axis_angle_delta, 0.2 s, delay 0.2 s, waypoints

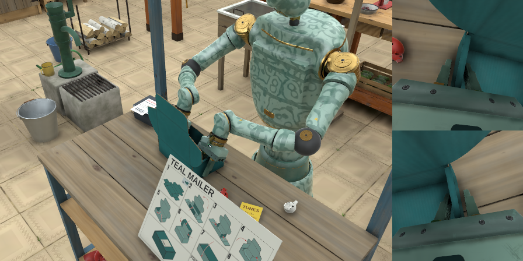R 563 -166 32, 48 -3 -87, -2 -100 2, 28. L 564 59 32, 50 -1 -87, -1 -100 0, 28. Base. Camera 1201 858 1001, -48 -63 -61, -79 61 -1

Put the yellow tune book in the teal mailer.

right position: 0.3 -0.2 8.3; rotation: 0.91 0.20 -0.35 0.3
left position: -0.1 0.9 7.5; rotation: -0.77 -0.62 0.15 0.4
base: 0.0 0.0 0.0
